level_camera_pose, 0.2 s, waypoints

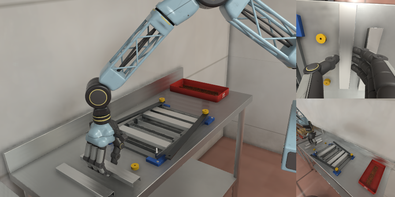R -174 618 850, 0 100 0, -64 0 -77, 34, tips 0 -30 175, 30 27 178, 0 28 178, -30 28 178. Camera 665, -2 40 92, 100 5 0
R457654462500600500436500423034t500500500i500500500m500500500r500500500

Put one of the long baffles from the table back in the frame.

R459644465500600500437500423020t500521493i500489497m500489497r500490497
